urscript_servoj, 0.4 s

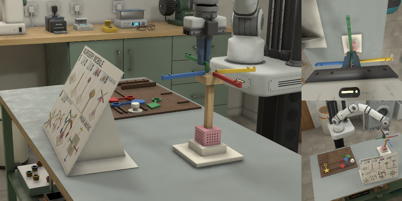R joints -40 42 68 -1 71 136, 562 420 1069, 0 -2 -100, -100 9 0, 7. Torso joints 538. Base. Camera 1359 1547 1338, -47 -84 -27, -87 49 1
servoj([-0.7004, 0.7319, 1.1801, -0.0132, 1.2434, 2.3686])
rq_move(239)
set_torso([0.538])
set_base([0.000, 0.000, 0.0000])

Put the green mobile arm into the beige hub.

servoj([-0.7005, 0.7354, 1.1864, -0.0134, 1.2318, 2.3693])
rq_move(255)
